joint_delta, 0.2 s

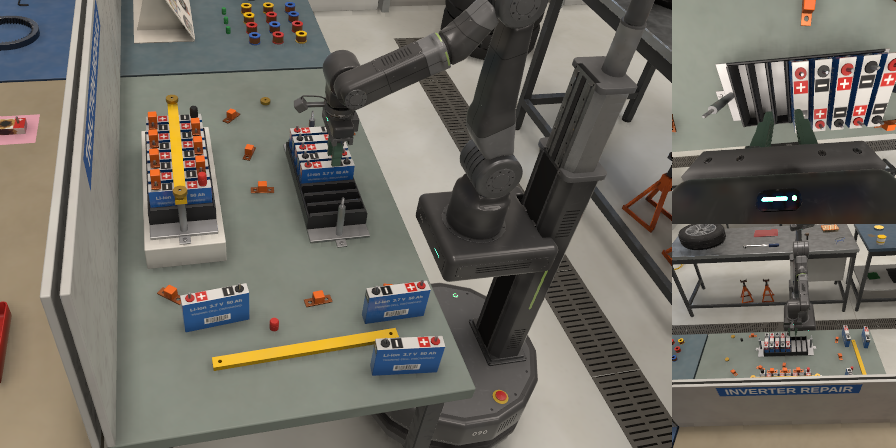R joints -2 15 99 -2 66 1, 434 -61 133, 0 -3 -100, 2 -100 3, 30. Torso joints 407. Base. Camera 765 1121 1067, -21 -70 -68, -97 21 8

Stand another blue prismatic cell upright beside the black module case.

R412479510502514585510 B500500500
